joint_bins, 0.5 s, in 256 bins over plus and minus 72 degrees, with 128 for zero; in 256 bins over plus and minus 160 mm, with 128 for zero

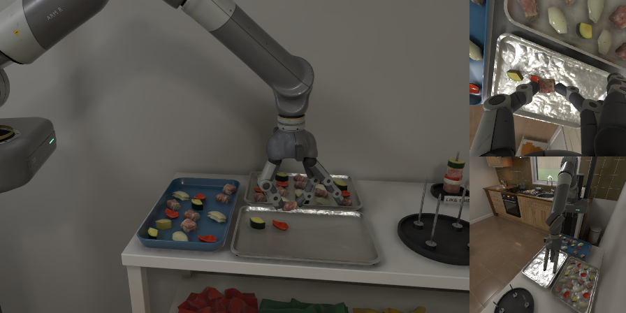R joints 3 49 1 82 -15 55 -18, 708 -22 72, 3 0 -100, 100 3 3, 29, tips 0 -29 175, 30 114 166, 0 24 178, -30 111 168. Torso joints 849. Base. Camera 455 -827 491, 14 93 -35, 99 -15 -1

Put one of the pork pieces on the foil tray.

127 149 107 92 140 150 186 24 128 128 128 128 128 128 128 128 128 128 128 128 128 128 128 128
